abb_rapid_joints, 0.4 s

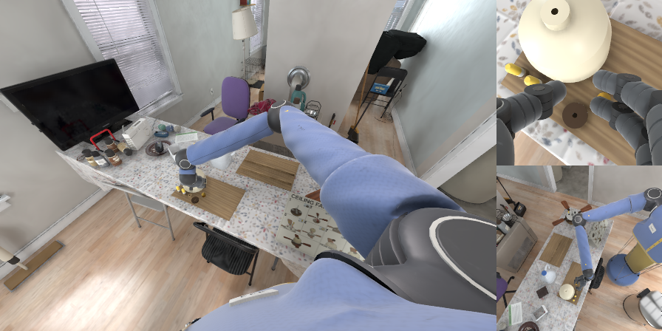R joints 79 18 -109 95 -60 -44 -88, 833 17 892, 54 -2 -84, -31 -94 -17, 26, tips 0 -25 177, 15 23 178, -15 23 178. Torso joints 882. Base. Head -23 46. Camera 133 -36 1699, 64 -27 -72, -39 -92 0
MoveAbsJ [78.9,18.1,-109.1,94.6,-59.7,-44.1,-87.6], vmax, fine, tool0;
g_MoveTo 25.7;
Set_thumb [0.0,-25.0,176.8];
Set_index [15.2,23.2,178.3];
Set_middle [-15.2,23.2,178.2];
Set_torso [882.0];
Set_base [0.0,0.0,0.0];
Set_head [-22.9,45.8];

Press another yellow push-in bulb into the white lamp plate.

MoveAbsJ [76.1,3.9,-110.6,79.1,-67.1,-46.0,-85.8], vmax, fine, tool0;
g_MoveTo 25.8;
Set_thumb [0.0,-25.2,177.1];
Set_index [15.2,23.5,178.4];
Set_middle [-15.2,23.9,178.4];
Set_head [-22.8,45.8];
